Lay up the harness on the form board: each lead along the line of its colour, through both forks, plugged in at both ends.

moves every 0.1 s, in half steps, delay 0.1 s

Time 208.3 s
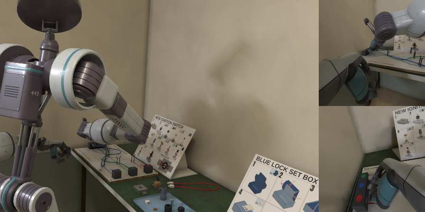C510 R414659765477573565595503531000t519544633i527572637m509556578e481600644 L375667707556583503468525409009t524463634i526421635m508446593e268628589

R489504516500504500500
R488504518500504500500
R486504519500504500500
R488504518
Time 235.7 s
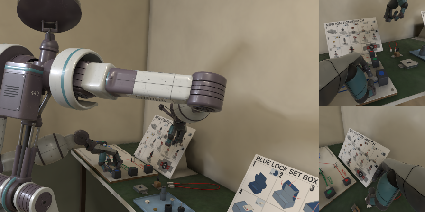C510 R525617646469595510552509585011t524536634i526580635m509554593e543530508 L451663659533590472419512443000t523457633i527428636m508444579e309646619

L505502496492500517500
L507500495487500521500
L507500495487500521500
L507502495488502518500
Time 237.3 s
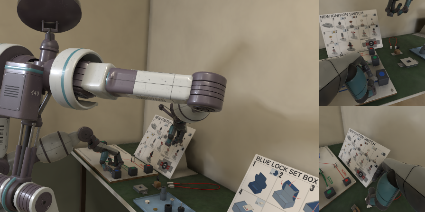C510 R525617646469595509552509585011t524536634i526580635m509554593e543530508 L451663659524591467418500442000t524457633i527429636m508444579e314647623

hold
L502502499
L498502505
L495502509
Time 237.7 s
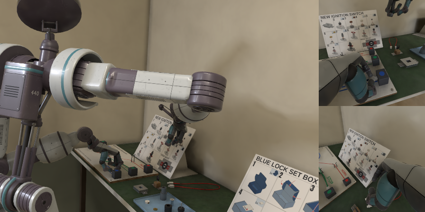C510 R525617646469595509552509585011t524536634i526580635m509554593e543530508 L451663660524591467418500442000t525458633i527429636m508444579e314647623

L493502509t504483492i503516490
L495500509t503487494i503512492m500499499
Lt501492496i500509494
Li496510494
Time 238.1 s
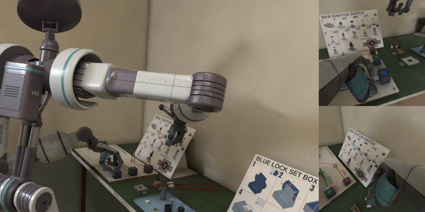C510 R525617646469595510552509585011t524536634i526580635m509554593e543530508 L450663661524591467418501443000t527457633i532429636m508444578e313647624

Lt501492497i499509495
Li500509495
hold
hold
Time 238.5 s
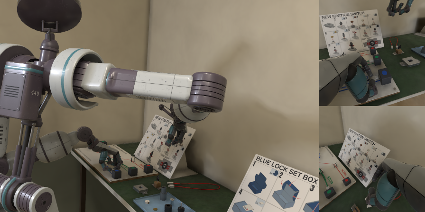C510 R525617646469595510552509585011t524536634i526580635m509554593e543530508 L450663661524591467418500442001t527458634i527429636m508443578e313647624

L505502496500510500500e505500511
L510504493500518500500
L508502494
L506500493500504500500
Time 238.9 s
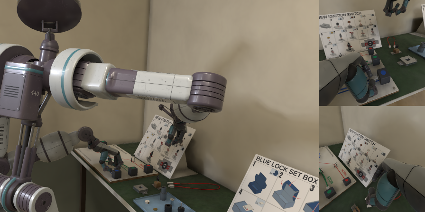C510 R525617646469595510552509585011t524536634i526580635m509554593e543530508 L451664660521591465414500449001t527458634i527429636m508443578e314646627

L503500492501502497500
L503500492504500494500t501490496m500501501
L501500493507500491500t502488495i502511494
L501500491506500489500t502487494i502513493
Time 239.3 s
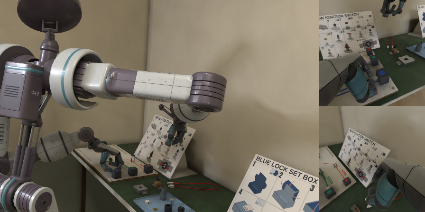C510 R525617646469595509552509585011t524536634i526580635m509554593e543530508 L451664660523591467414504449001t526458633i527429636m508444578e312646626

Lt502485493i503515492
L503500492498500501500t503483492i504516491
L506502493493500509500t503481491i504518489
L508502492490500517500
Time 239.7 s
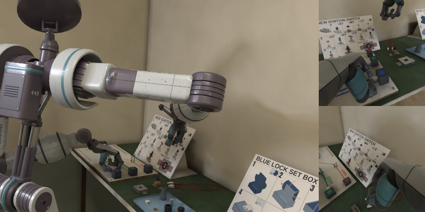C510 R525617646469595509552509585011t524536634i526580635m509554593e543530508 L451663660526591468414506449001t526458633i527429636m508444579e313646626

L508500492488502518500
L508500492489502516500
hold
L502500490503500501500
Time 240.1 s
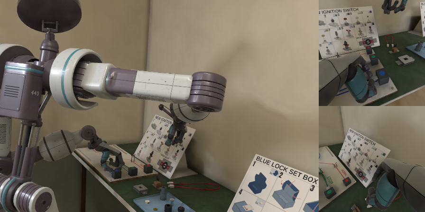C510 R525617646469595509552509585011t524536634i526580635m509554593e543530508 L451663660515591461414493450001t525458633i527429636m508444579e318646630

L502500490506500493500
L502500490508500488500
hold
L502502490503500497500
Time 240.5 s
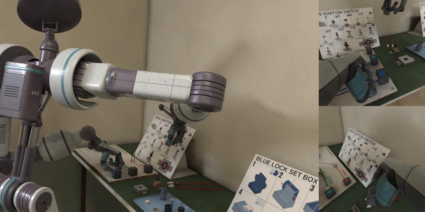C510 R525617646469595509552509585011t524536634i526580635m509554593e543530508 L451663660520591464414499449001t526457633i527429636m508444579e315646628

L505500491
hold
hold
hold
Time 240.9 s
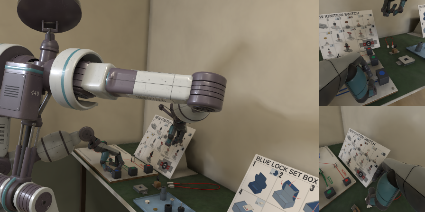C510 R525617646469595509552509585011t524536634i526580635m509554593e543530508 L451663660521591465414500449001t525458633i527429636m508444579e315646627

L502500490506502493500
L502500490511500484500
L502500490510500483500
L501500491509500485500
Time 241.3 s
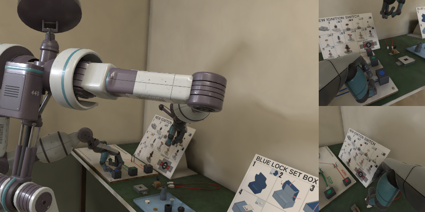C510 R525617646469595509552509585011t524536634i526580635m509554593e543530508 L451663660527591469414509450001t525457633i527429636m508444579e310646624

hold
hold
L506500493495500509500
L506500493488502518500
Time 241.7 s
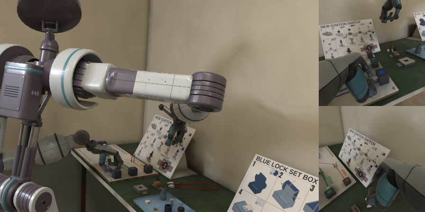C510 R525617646469595509552509585011t524536634i526580635m509554593e543530508 L451663660530591470414511450000t526457633i527429636m508444579e310646624

L508500492486502523500
L508500492484502524500
L508500492485500522500
L508502492489500520500
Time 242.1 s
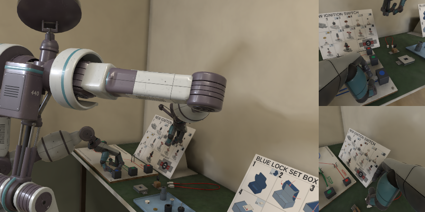C510 R525617646469595509552509585011t524536634i526580635m509554593e543530508 L451663660516591462414494450000t525457633i527429636m508444579e318646630

L505500491493502514500
L505500491498502505500
L505500491504500494500
L502500490509500485500
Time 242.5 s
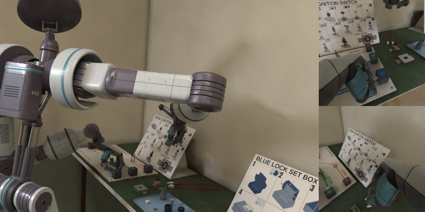C510 R525617646469595509552509585011t524536634i526580635m509554593e543530508 L451663660511590459414488450000t525457633i527429636m508444579e320646632

L502500490512500482500
L502500490511500484500
hold
hold
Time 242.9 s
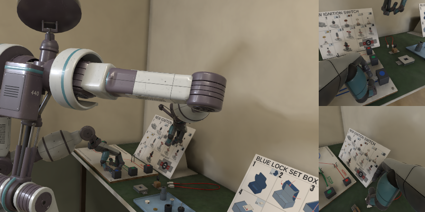C510 R525617646469595510552509585011t524536634i526580635m509554593e543530508 L451663660520591465414500449000t525457633i527429636m508444579e315646628

hold
hold
hold
L500500496
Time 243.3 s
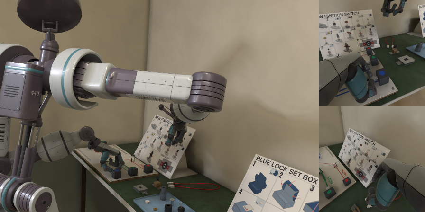C510 R525617646469595509552509585011t524536634i526580635m509554593e543530508 L451663660521591465414500449000t525457633i527429636m508444579e315646628

L496500502
L494502507
L494502511t503483491i504517490
L495500509t502487494i502513493m500499499
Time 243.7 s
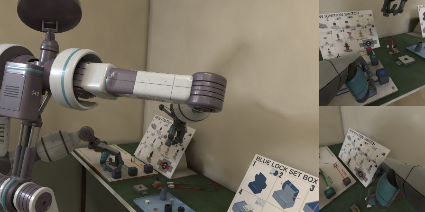C510 R525617645469595510552509585011t524536634i526580635m509554593e543530508 L451664661521591465414500450000t526457633i527429636m508444579e314646629

Lt502491496i502509495
Lt502492496
hold
hold
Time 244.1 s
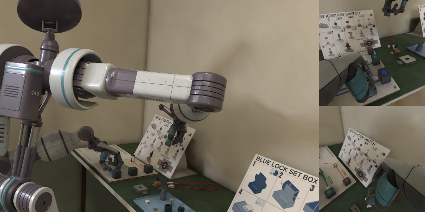C510 R525617646469595510552509585011t524536634i526580635m509554593e543530508 L450663662521591465414500450001t526458633i527429636m508444578e313646629

L501496493500502500500
L502492490
L504494489
L505498491
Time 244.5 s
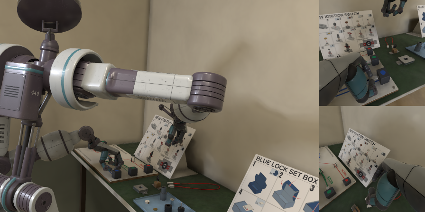C510 R525617646469595510552509585011t524536634i526580635m509554593e543530508 L451662660520591465413500450001t526458633i527429636m508444578e314646629

L503500492503500497500
L503500492506500493500t501490496m500501501
L501500493507500491500t502488495i502511494
L501500493506500489500t502487494i502513493
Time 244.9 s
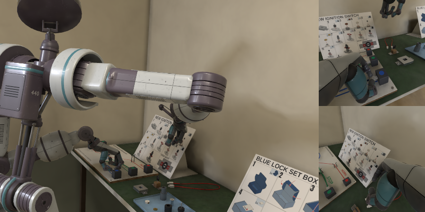C510 R525617646469595509552509585011t524536634i526580635m509554593e543530508 L451662660523591467413504450001t525458633i527429636m508444578e312646627

L503500492t503485493i503515492
L506500493499500503500t502483492i503516491
L506500493494502511500t503481491i504518490
L508502492489502516500i503518489
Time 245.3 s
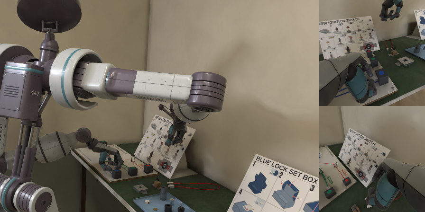C510 R525617646469595509552509585011t524536634i526580635m509554593e543530508 L451662660524591467413504450000t525457633i527429636m508444579e312646627

L508502492488502518500
L506500493489500516500i504518489
L506500493495500509500
L505502491503502501500
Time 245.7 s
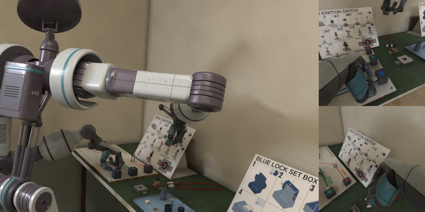C510 R525617646469595509552509585011t524536634i526580635m509554593e543530508 L451662659515591460414493450000t524457633i527429636m508444579e318646631

L503502492508502492500
L502502490508500488500
L502500490505500491500
L503500492
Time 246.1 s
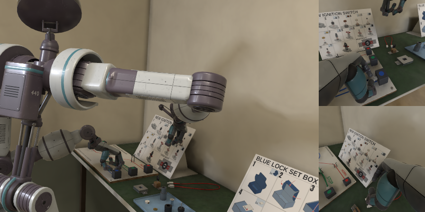C510 R525617646469595509552509585011t524536634i526580635m509554593e543530508 L451662659520591464413499450000t524457633i527428636m508444579e314646629

hold
hold
hold
L502500490507500491500
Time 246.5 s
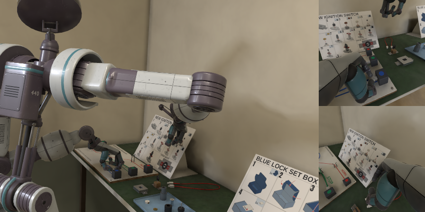C510 R525617646469595509552509585011t524536634i526580635m509554593e543530508 L451662659521591464413500450000t524457633i527429636m508444579e314646629

L501500491512500482500
L501502491514500481500
L501502491513500484500
hold
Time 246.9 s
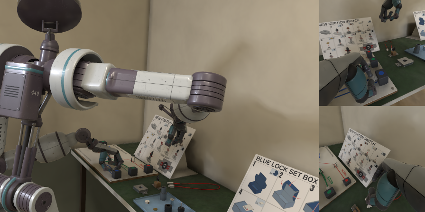C510 R525617646469595510552509585011t524536634i526580635m509554593e543530508 L451662659532591472414515451000t525457633i527429636m508444579e308646623

L503502492501500497500
L506500493493500509500
L507500495487502521500
L508500494483502527500e555506531
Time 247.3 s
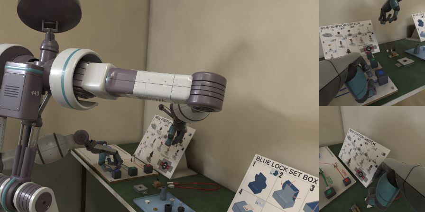C510 R525617646469595509552509585011t524536634i526580635m509554593e543530508 L451662659526591468413508451000t524457633i527428636m508444579e311646626

L508502494481500528500
L507500495483500527500
L506500493486502523500
L504500494493502514500
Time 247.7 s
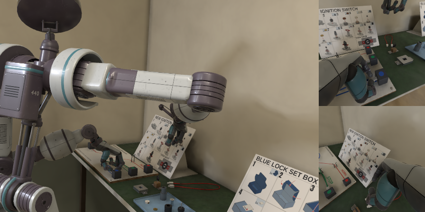C510 R525617646469595509552509585011t524536634i526580635m509554593e543530508 L451662659510590457414486451000t523457633i527428636m508444579e321646632

hold
L501500493506500493500
L501500491511500484500
L499500492514500481500
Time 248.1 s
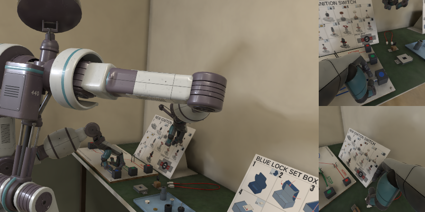C510 R525617646469595509552509585011t524536634i526580635m509554593e543530508 L451662659511590459414488451000t523457633i527428636m508444579e319646631

L499500492512500482500
hold
hold
hold
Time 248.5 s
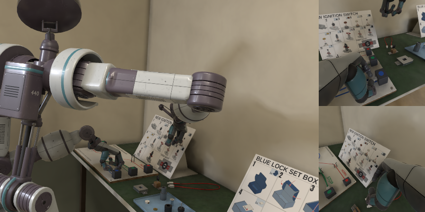C510 R525617646469595510552509585011t524536634i526580635m509554593e543530508 L451662659520591464413500450000t524457633i527428636m508444579e315646628

L499502498
L495500504
L493500509502500499500
L492500512t505485493i503515491m500499499
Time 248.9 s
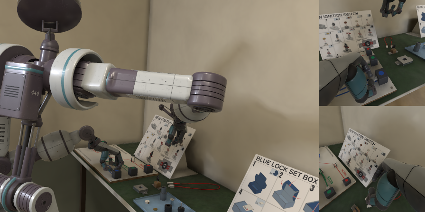C510 R525617645469595510552509585011t524536634i526580635m509554593e543530508 L451662660520591464413500451000t524457633i527429636m508444579e314646628

L495500509t504490495i502511493m500499498
Lt504492497i502509495m500499499
hold
Lm500501501
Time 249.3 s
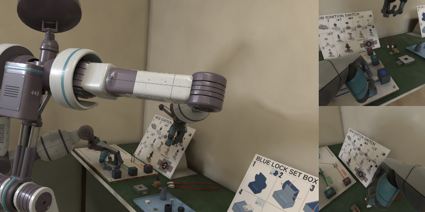C510 R525617646469595510552509585011t524536634i526580635m509554593e543530508 L450662661520591465413500451001t527458633i527429636m508443577e313646629

hold
hold
L506506498500502500500
L510510493500504500500
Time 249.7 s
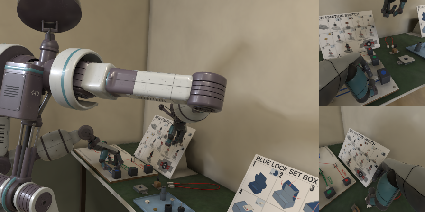C510 R525617646469595510552509585011t524536634i526580635m509554593e543530508 L450663661520591465413500452001t527458633i527429636m508444578e314646629

L509508492500504500500
L506502493
L502500495501500497500
L503500492503500492500t501489495i501510494
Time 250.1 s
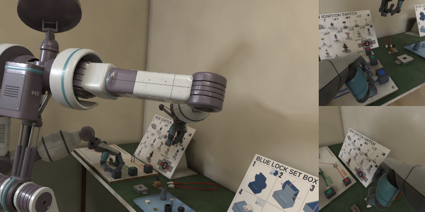C510 R525617646469595510552509585011t524536634i526580635m509554593e543530508 L451664660520591465412501453001t527458633i527429636m508444578e314646629

L503500492506500489500t502488494i502512493
L503500492507500491500t502486493i503514492
L503500492t502484492i503515491
L505500491498500501500t503482491i504517490
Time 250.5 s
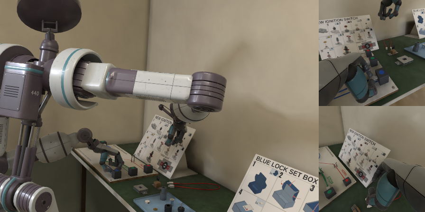C510 R525617646469595509552509585011t524536634i526580635m509554593e543530508 L451664660526591468412508453001t526458633i527429636m508444578e311646626

L506500493493500509500i504518490
L508500492489500516500
L508500492490502517500
L508500492492502517500
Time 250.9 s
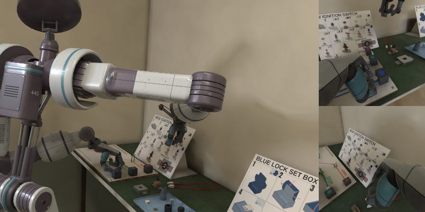C510 R525617646469595509552509585011t524536634i526580635m509554593e543530508 L451664660516591462412495453001t526458633i527429636m508444578e316646630

hold
L505500491500500500500
L504500489505500491500
L502500490508500488500
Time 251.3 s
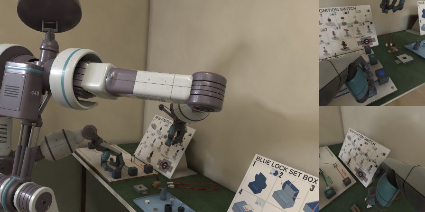C510 R525617646469595509552509585011t524536634i526580635m509554593e543530508 L452664660516591462412496452001t525458633i527429636m508444578e317646631

hold
hold
hold
hold
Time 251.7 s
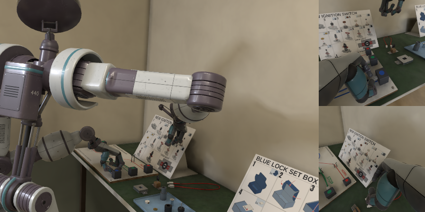C510 R525617646469595509552509585011t524536634i526580635m509554593e543530508 L452664660519591464412500452001t525458633i527429636m508444578e315646629

hold
L502500490508500488500
L502500488515500478500
L500500489515500478500
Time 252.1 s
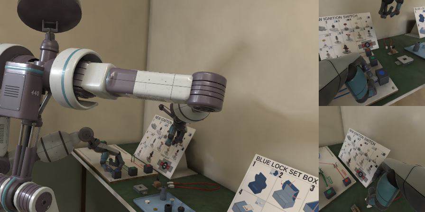C510 R525617646469595509552509585011t524536634i526580635m509554593e543530508 L452664660528591470413511453001t526458633i527429636m508444578e311646626

L500500489512500482500
L502500490508500488500
L505500491503500497500
L508500492492502512500
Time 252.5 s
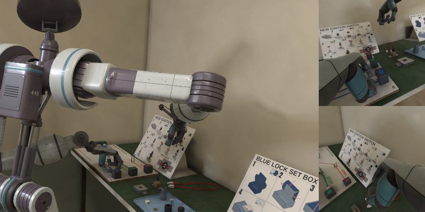C510 R525617646469595510552509585011t524536634i526580635m509554593e543530508 L452664660534590474414519453000t526458633i527429636m508444578e307645623

L508500494484502524500
L508500494480502530500
L510500493479502531500
L510500493482500529500
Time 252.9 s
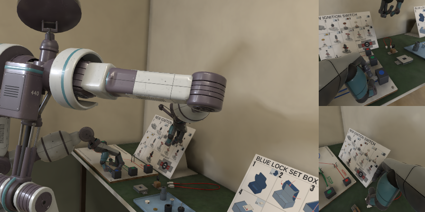C510 R525617646469595509552509585011t524536634i526580635m509554593e543530508 L451664660516591461412495453001t525458633i527429636m508444578e317646631

L508500492485500526500
L505500491490502517500
L505500491498502505500
L505500491508502492500
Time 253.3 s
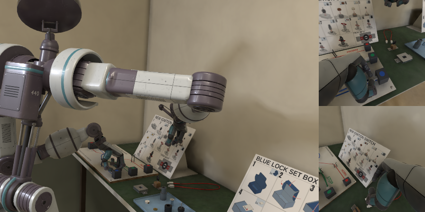C510 R525617646469595509552509585011t524536634i526580635m509554593e543530508 L451663660506589455413482453001t525458633i527429636m508444578e323646636

L502500490514500481500
L500500489515500478500
L500500489512500482500
L502500490508500488500e484504472
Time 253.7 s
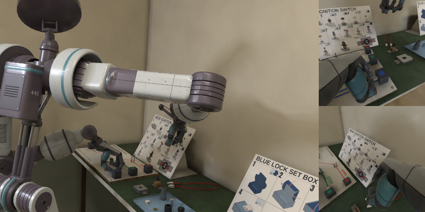C510 R525617646469595510552509585011t524536634i526580635m509554593e543530508 L451663660518591463412498453001t526458633i527429636m508444578e316646630

Le497504482
hold
hold
hold
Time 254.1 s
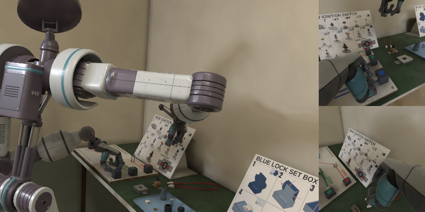C510 R525617646469595510552509585011t524536634i526580635m509554593e543530508 L451663660520591464412500453001t526458633i527429636m508444578e315646629

L501500497
L499500503
L495502509
L494502511t502483491i503516490
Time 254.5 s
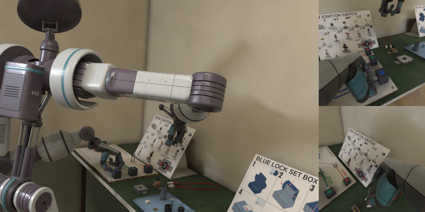C510 R525617645469595510552509585011t524536634i526580635m509554593e543530508 L451664661520591464412500453000t526458633i527429636m508444578e314646629

L495500509t502487494i503513493m500499499
Lt501492496i499509494
Li495509494
Li499509495m500500501
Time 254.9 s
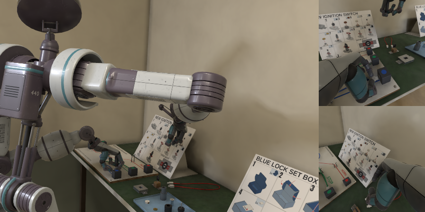C510 R525617646469595510552509585011t524536634i526580635m509554593e543530508 L450664662520591464412500453001t525458633i528429636m508443577e314646630

hold
hold
L502500495500490500500
L502500490500480500500
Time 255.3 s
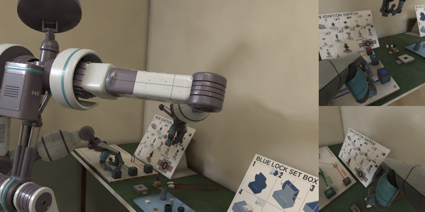C510 R525617646469595510552509585011t524536634i526580635m509554593e543530508 L451664661521591465414500448001t525458633i528429636m508444578e314646628

L503500488500484500500t503490496
L505498491t503488495i501511494
L504500494503500497500t502489495
L504500494504500494500t502490496i501509495
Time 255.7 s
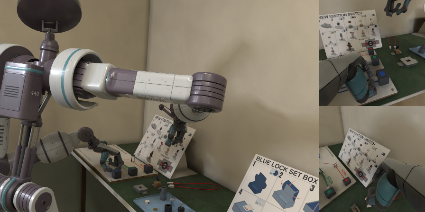C510 R525617646469595510552509585011t524536634i526580635m509554593e543530508 L451663660524591467417502445001t525458633i527429636m508444578e314647623

L503500492505500491500t503488495i502511494
L501500493507500491500t503486494i502513493
L503502492t504485493i503514492
L504502494498500501500t504483492i504516490
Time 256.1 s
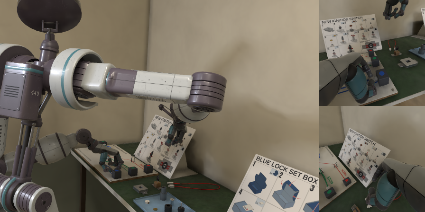C510 R525617646469595510552509585011t524536634i526580635m509554593e543530508 L451663660529591470417508444001t525458633i527429636m508444578e312647620

L506500493493500509500t504481491i504518489
L508502494489500516500
L508502494488502518500
L508500492490502517500
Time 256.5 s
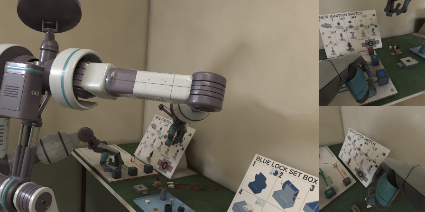C510 R525617646469595509552509585011t524536634i526580635m509554593e543530508 L451663660521591464417497444001t525458633i527429636m508444578e317648624

hold
L505500491500500500500
L503502492505500491500
L502500490508502488500
